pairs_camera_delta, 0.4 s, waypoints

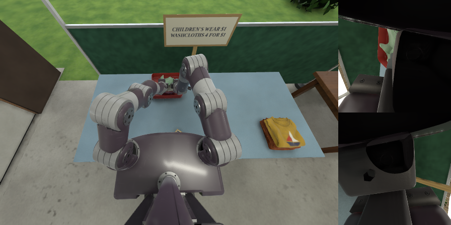R 41 -232 941, -16 -38 91, -2 -92 -38, 2. L -50 -232 941, 2 -37 93, 2 93 37, 3. Base. Camera 842, 0 -42 -91

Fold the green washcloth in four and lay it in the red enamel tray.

R: position x=+0 y=+24 z=+4 rotation rx=-10.1 ry=+0.4 rz=-0.2 grip=-2 | L: position x=+0 y=+23 z=+5 rotation rx=-10.2 ry=+0.0 rz=+0.0 grip=-3 | base forward=+0 left=+0 turn_left=+0.0
